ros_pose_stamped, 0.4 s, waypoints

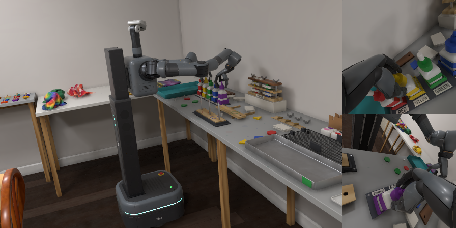R 609 -116 135, 1 0 -100, -59 81 0, 43, tips 17 17 123, 26 76 125, 6 77 124, -13 40 67. L 609 147 134, 0 -1 -100, -100 -1 0, 43, tips 17 -17 124, 26 -76 124, 6 -77 125, -13 -40 66. Base. Camera -482 -2172 669, 30 91 -29, 93 -34 -10
right_pose: {position: {x: 0.6090, y: -0.1159, z: 0.1348}, orientation: {x: -0.310, y: 0.951, z: -0.001, w: 0.006}}
right_gripper: {position: 0.0428}
right_thumb: {thumb_x: 0.0168, thumb_y: 0.0173, thumb_z: 0.1233}
right_index: {index_x: 0.0262, index_y: 0.0765, index_z: 0.1248}
right_middle: {middle_x: 0.0056, middle_y: 0.0767, middle_z: 0.1245}
right_ring: {ring_x: -0.0131, ring_y: 0.0399, ring_z: 0.0667}
left_pose: {position: {x: 0.6088, y: 0.1472, z: 0.1339}, orientation: {x: 0.710, y: -0.704, z: 0.001, w: 0.004}}
left_gripper: {position: 0.0425}
left_thumb: {thumb_x: 0.0167, thumb_y: -0.0174, thumb_z: 0.1236}
left_index: {index_x: 0.0262, index_y: -0.0763, index_z: 0.1245}
left_middle: {middle_x: 0.0056, middle_y: -0.0765, middle_z: 0.1249}
left_ring: {ring_x: -0.0131, ring_y: -0.0402, ring_z: 0.0664}
base: {forward: 0.0000, left: 0.0000, turn_left: 0.000}

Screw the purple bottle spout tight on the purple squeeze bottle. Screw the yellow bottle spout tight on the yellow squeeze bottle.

right_pose: {position: {x: 0.6091, y: -0.1159, z: 0.1356}, orientation: {x: -0.384, y: 0.923, z: -0.002, w: 0.002}}
right_gripper: {position: 0.0298}
right_thumb: {thumb_x: 0.0169, thumb_y: 0.0234, thumb_z: 0.1233}
right_index: {index_x: 0.0249, index_y: 0.0679, index_z: 0.1248}
right_middle: {middle_x: 0.0056, middle_y: 0.0682, middle_z: 0.1245}
right_ring: {ring_x: -0.0132, ring_y: 0.0400, ring_z: 0.0660}
left_pose: {position: {x: 0.6091, y: 0.1474, z: 0.1346}, orientation: {x: 0.763, y: -0.646, z: 0.001, w: 0.000}}
left_gripper: {position: 0.0284}
left_thumb: {thumb_x: 0.0167, thumb_y: -0.0246, thumb_z: 0.1236}
left_index: {index_x: 0.0259, index_y: -0.0694, index_z: 0.1245}
left_middle: {middle_x: 0.0056, middle_y: -0.0662, middle_z: 0.1250}
left_ring: {ring_x: -0.0132, ring_y: -0.0403, ring_z: 0.0659}
